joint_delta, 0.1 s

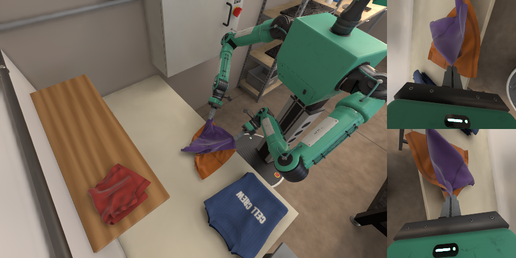R joints 18 56 -59 118 25 -30 -46, 475 -166 890, 54 54 -65, 68 18 71, 3. L joints 59 14 -122 118 2 -102 43, 399 22 881, 75 2 -66, -64 -21 -74, 2. Torso joints 782. Base. Camera 905 441 1776, -27 -52 -81, -92 40 5

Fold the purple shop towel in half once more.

R500499500500500500500498 L468477492472471465524498
